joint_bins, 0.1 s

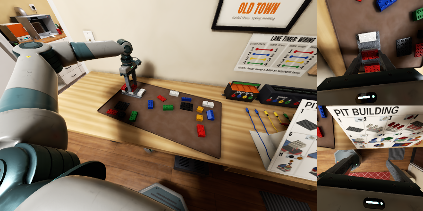R joints -6 118 23 119 -58 89 -144, 415 -436 253, 0 0 -100, 0 -100 0, 128. L joints 104 58 -107 90 98 -85 -57, 628 445 54, 0 0 -100, -100 -5 0, 62. Torso joints 653. Base. Head 23 46. Camera 129 32 500, 64 27 -72, 39 -92 0

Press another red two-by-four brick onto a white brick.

127 128 128 128 128 128 128 255 126 127 128 127 127 130 128 104 128 128 128 128 128 128
